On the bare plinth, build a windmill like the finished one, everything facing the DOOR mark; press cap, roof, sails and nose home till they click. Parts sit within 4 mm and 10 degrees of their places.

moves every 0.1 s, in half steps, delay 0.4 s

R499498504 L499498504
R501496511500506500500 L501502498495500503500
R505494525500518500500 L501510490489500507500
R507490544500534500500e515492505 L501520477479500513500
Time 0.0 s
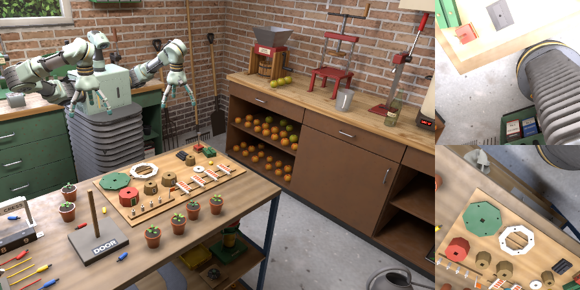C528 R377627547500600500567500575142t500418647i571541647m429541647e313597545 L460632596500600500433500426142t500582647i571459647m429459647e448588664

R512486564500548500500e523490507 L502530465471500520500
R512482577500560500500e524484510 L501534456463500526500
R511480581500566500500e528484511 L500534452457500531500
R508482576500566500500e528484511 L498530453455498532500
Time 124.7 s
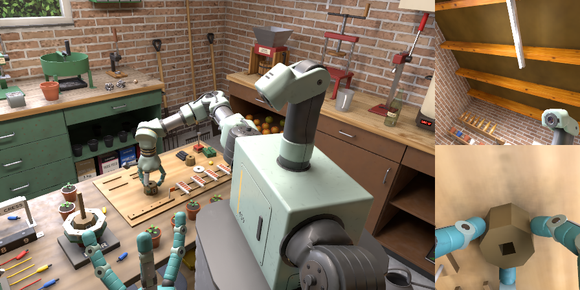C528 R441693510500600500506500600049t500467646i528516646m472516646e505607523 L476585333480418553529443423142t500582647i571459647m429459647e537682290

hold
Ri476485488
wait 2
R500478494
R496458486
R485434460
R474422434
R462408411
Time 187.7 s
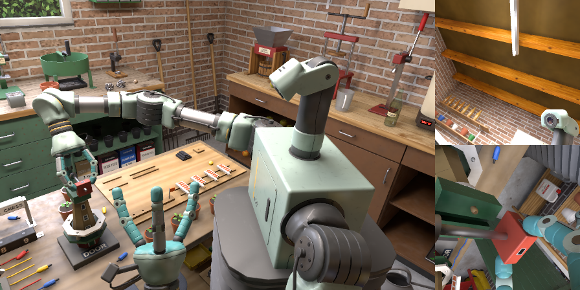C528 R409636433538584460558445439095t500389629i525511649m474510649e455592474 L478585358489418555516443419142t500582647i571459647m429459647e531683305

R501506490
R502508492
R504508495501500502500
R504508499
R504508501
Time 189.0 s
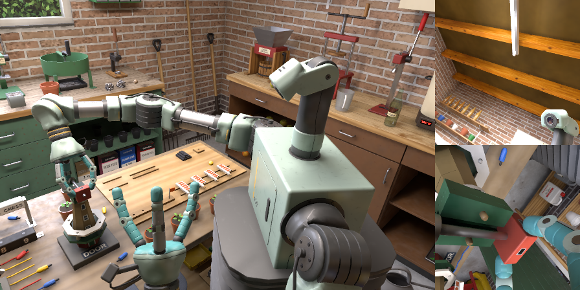C528 R408641432536585462559448439095t500389629i525511649m474510649e455595474 L478585358489418555516443419142t500582647i571459647m429459647e531683305

R504508499
hold
hold
hold
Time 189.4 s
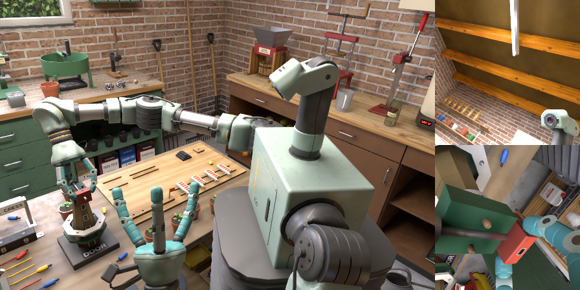C528 R408643432536585462559447439095t500389629i525511649m474510649e455596474 L478585358489418555516443419142t500582647i571459647m429459647e531683305

Rt500499499i510506500m490506500
Ri512507500m488507500
Ri512507500m488507500
Ri506504499m495504499
Ri499501498m502502498
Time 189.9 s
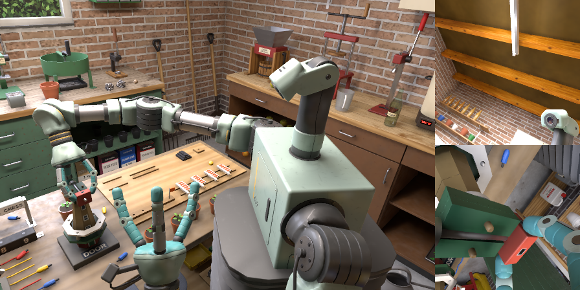C528 R408644432536585462559448439095t500389629i525511649m474510649e455597474 L478585358489418555516443419142t500582647i571459647m429459647e531683305

Ri497500498m504501498
Rt500501501i497500499m503501499
Ri498500499m502501499
Rt500501501
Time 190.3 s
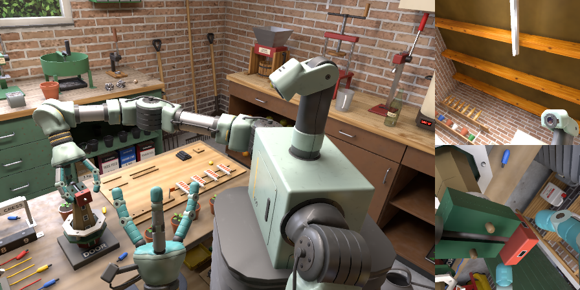C528 R408644432536585462559448439113t500388628i536519649m463518649e455597474 L478585358489418555516443419142t500582647i571459647m429459647e531683305

hold
hold
hold
R504476499
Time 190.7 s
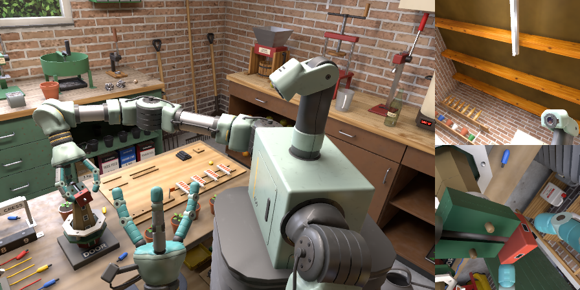C528 R408644432536585462559448439108t500389629i533518647m467519647e455597474 L478585358489418555516443419142t500582647i571459647m429459647e531683305

R504452499
R504416499
R508396509500502500500
R521404548509512499500
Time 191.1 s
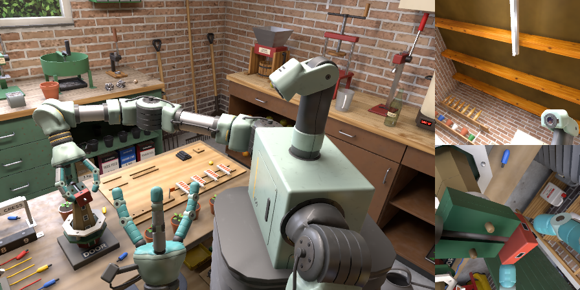C528 R408644432536585462559448439108t500389629i532518647m468519647e455597474 L478585358489418555516443419142t500582647i571459647m429459647e531683305

R536432595518526497500
R549466632524536497500
R555488649525540495500
R554504651525540495500
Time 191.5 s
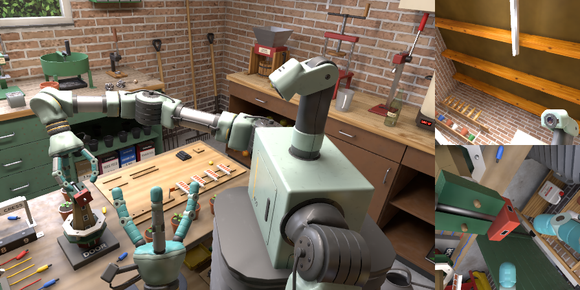C528 R408631432536585462559448438108t500389629i532518647m468519647e456587473 L478585358489418555516443419142t500582647i571459647m429459647e531683305

R553516648525540495500
R552526644524540497500
R553534642523540499500
R553544640523542499500
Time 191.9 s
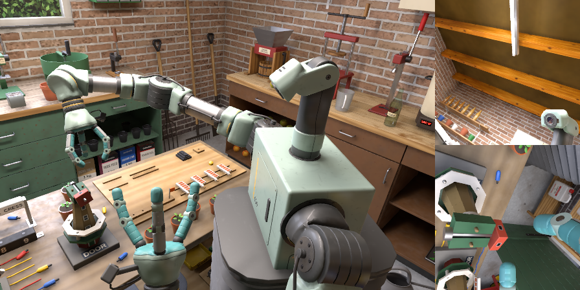C528 R415625454531589467543456421108t500389629i532518647m468519647e466584496 L479585358489418555516443419142t500582647i571459647m429459647e531683305

R553550640523540499500
R553556635521540500500
R551560633521540500500
R552566631520540502500
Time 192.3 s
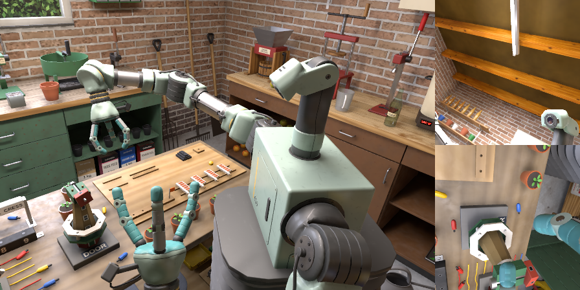C528 R424630479525593473522467408108t500389629i532518647m468519647e479587513 L478585358489418555516443419142t500582647i571459647m429459647e531683305

R552570629518540501500
R551574627518540503500
R552576625516540503500
R552576625516540503500
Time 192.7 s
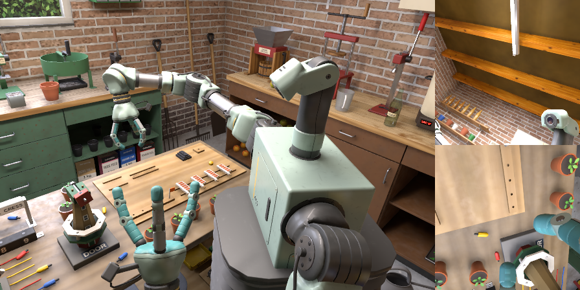C528 R432640503519596479498479402108t500389629i532518647m468519647e493593526 L478585358489418556516443419142t500582647i571459647m429459647e531683305

R552578623515540505500
R552580623515540505500
R553580621515540507500
R555580621515540507500
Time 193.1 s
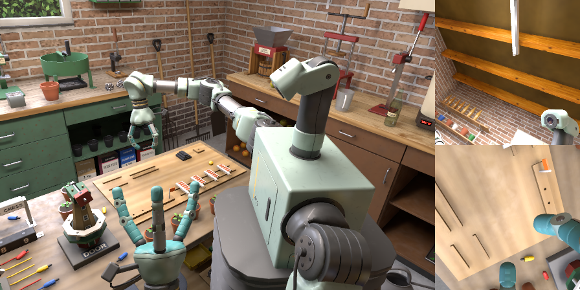C528 R441654525514598485475488404108t500389629i532518647m468519647e505599533 L478585358489418555516443419142t500582647i571459647m429459647e531683305

R555580621515540507500
R554578617513538506500
R553574613512538508500
R547564598510534507500
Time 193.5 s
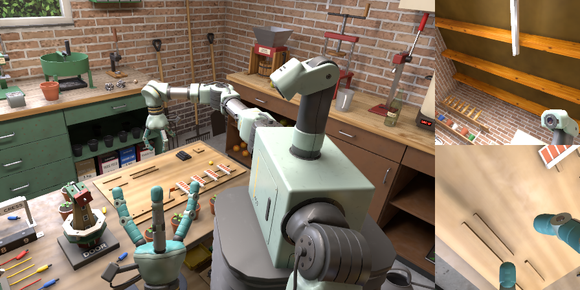C528 R449668546508599490454495412108t500389629i532518647m468519647e515604537 L478585358489418555516443419142t500582647i571459647m429459647e531683305

R541552584508528507500
R531536562507522504500
R523524542505514504500
R514512523503508503500
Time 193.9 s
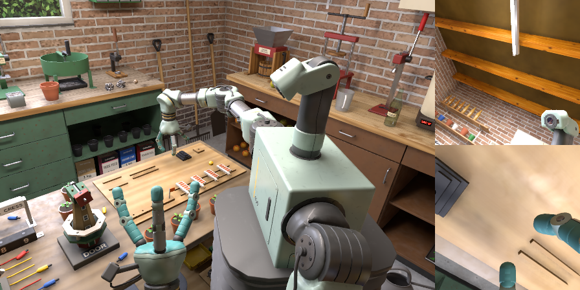C528 R458682566503600496435499424108t500389629i532518647m468519647e518606538 L478585358489418556516443419142t500582647i571459647m429459647e531683305

hold
hold
hold
hold
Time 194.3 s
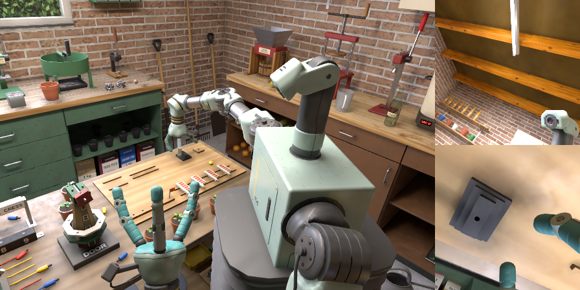C528 R463689577500600499426500433108t500389629i532518647m468519647e517608537 L478585358489418555516443419142t500582647i571459647m429459647e531683305

hold
hold
R499494496
hold
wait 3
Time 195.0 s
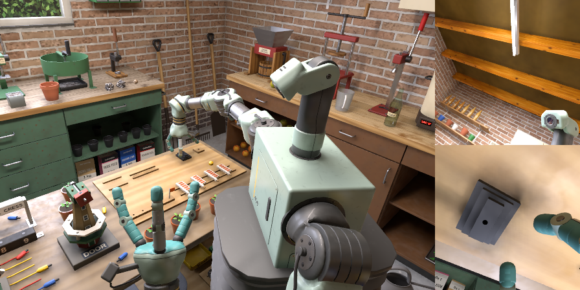C528 R464690578500600499425499434108t500389629i532518647m468519647e517608537 L478585358489418555516443419142t500582647i571459647m429459647e531683305

Rt500521514i489494500m511494500
Rt500523515
Rt500520511i489494500m511493500
Rt500516506i493496500m507496500
Rt500515504
